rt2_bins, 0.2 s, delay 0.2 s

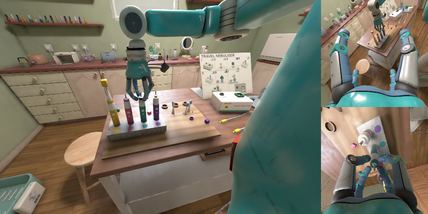R 425 -291 164, -1 0 -100, 22 97 0, 27, tips 0 -20 123, 20 0 123, 0 20 123, -20 0 123. L 398 173 420, 14 -91 -40, -86 -31 40, 126, tips 0 73 123, 73 0 123, 0 -73 123, -73 0 123. Base. Head -49 33. Camera 135 -67 350, 55 -63 -55, -75 -66 0

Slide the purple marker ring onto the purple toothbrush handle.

0 127 128 137 128 128 128 196 128 128 128 128 128 128 128 128 128 128 128 128 128 128 128 128 128 128 0 128 128 128 128 128 128 128 128 128 128 128 128 128 128 128 128 128
